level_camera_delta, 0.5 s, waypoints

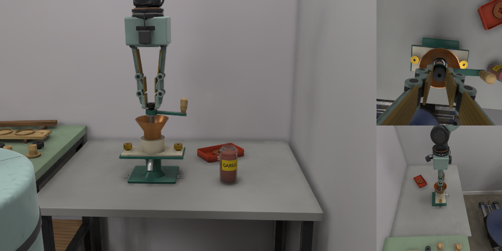R -114 265 1227, 0 100 0, 99 0 -11, 26. Base. Camera 512, 0 27 96, 100 1 0

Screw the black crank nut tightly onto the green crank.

R500500500500500500515 B500500500
